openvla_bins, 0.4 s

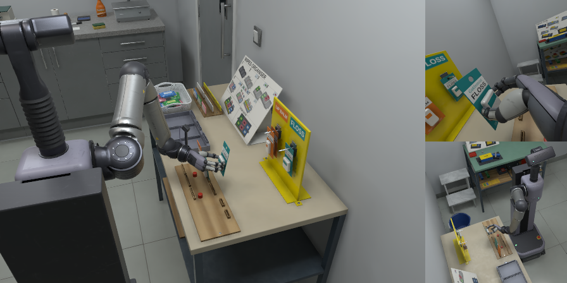R 25 71 1232, 91 7 40, 30 54 -79, 35, tips 13 16 104, 20 63 105, 5 63 105, -8 34 49. Base. Camera 1744, -1 -82 -57

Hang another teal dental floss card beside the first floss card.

194 137 112 125 124 133 62 127 128 128 128 128 128 128 128 128 128 128 127 128 128 128
